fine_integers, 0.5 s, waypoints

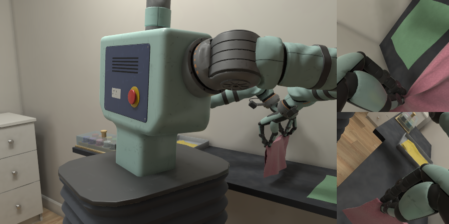R 407 -52 137, 0 0 -100, -22 97 0, 0, tips 13 35 104, 19 43 105, 4 42 105. L 561 -10 136, 13 3 -99, -37 93 -2, 0, tips 10 -32 103, 18 -37 104, 4 -42 103. Base. Camera -408 -678 429, 55 81 -18, 82 -57 -2
40694,-5212,13705,-3523,31208,57,0,1309,3543,10384,1902,4310,10530,351,4158,10495,56087,-975,13601,-5654,29501,100,0,972,-3171,10317,1805,-3728,10383,379,-4227,10339,0,0,0

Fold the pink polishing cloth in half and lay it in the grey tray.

40614,-5242,13757,-3526,31220,62,55,1494,4933,9767,1686,3251,10047,421,3804,10257,56098,-983,13618,-5647,29508,103,0,1460,-4366,9889,1548,-2782,9966,385,-4068,10210,8,-6,0
